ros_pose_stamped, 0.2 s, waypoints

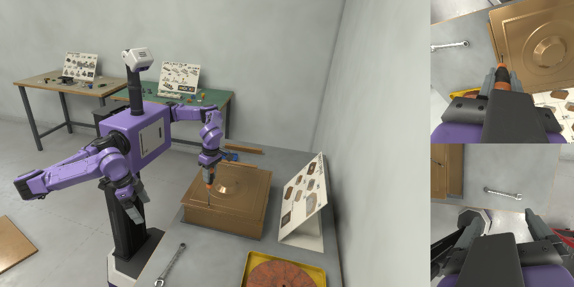R 378 -408 275, 34 16 -93, 42 -91 0, 94. L 493 -103 257, -2 1 -100, 26 97 1, 30. Base. Camera 900 -983 941, -35 81 -47, 91 42 3
right_pose: {position: {x: 0.3778, y: -0.4082, z: 0.2745}, orientation: {x: -0.958, y: -0.212, z: -0.187, w: 0.044}}
right_gripper: {position: 0.0940}
left_pose: {position: {x: 0.4927, y: -0.1035, z: 0.2573}, orientation: {x: -0.131, y: -0.991, z: -0.006, w: 0.010}}
left_gripper: {position: 0.0298}
base: {forward: 0.0000, left: 0.0000, turn_left: 0.000}

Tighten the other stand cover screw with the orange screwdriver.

right_pose: {position: {x: 0.3777, y: -0.4080, z: 0.2746}, orientation: {x: -0.958, y: -0.212, z: -0.186, w: 0.044}}
left_pose: {position: {x: 0.4930, y: -0.1035, z: 0.2583}, orientation: {x: 0.216, y: -0.976, z: 0.002, w: 0.011}}
left_gripper: {position: 0.0000}
base: {forward: -0.0002, left: 0.0000, turn_left: 0.000}
